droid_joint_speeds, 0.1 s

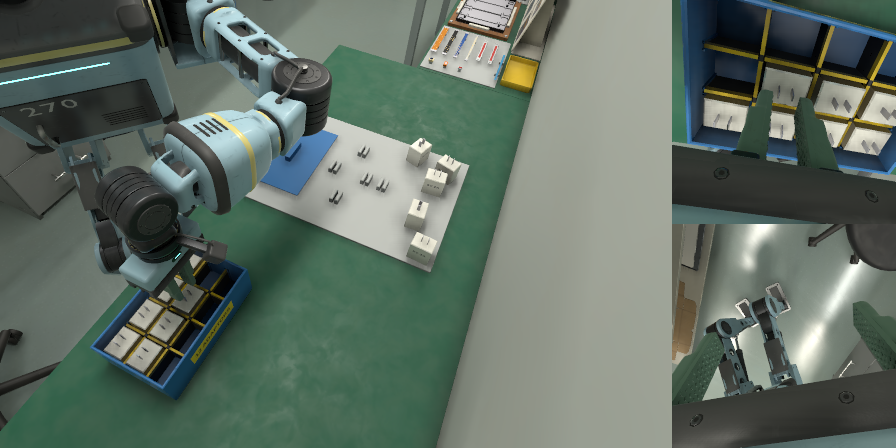R joints 152 75 -76 141 -51 109 -91, 280 -299 258, 0 0 -100, -26 -97 0, 110. L joints 121 23 -85 90 -93 94 106, 547 81 92, 1 -1 -100, 63 -77 2, 20. Torso joints 313. Base. Camera 908 152 682, -51 29 -81, 43 90 5

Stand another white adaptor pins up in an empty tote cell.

[0.00, 0.00, 0.00, 0.00, 0.00, 0.00, 0.00, 0.00, 0.17, 0.39, 0.17, 0.33, 0.20, 0.23, -0.12, 0.75, 0.000, 0.000, 0.000, 0.00]
